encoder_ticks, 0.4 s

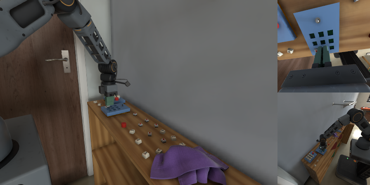R joints -28 44 93 0 43 36, 504 231 60, 0 0 -100, -14 -99 0, 3. Torso joints 465. Base. Camera 164 -386 318, 63 72 -28, 75 -66 2
1734,2550,3103,2044,2538,2455,3,465,0,0,2048

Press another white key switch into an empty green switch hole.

1735,2567,3100,2044,2524,2454,0,465,0,0,2048
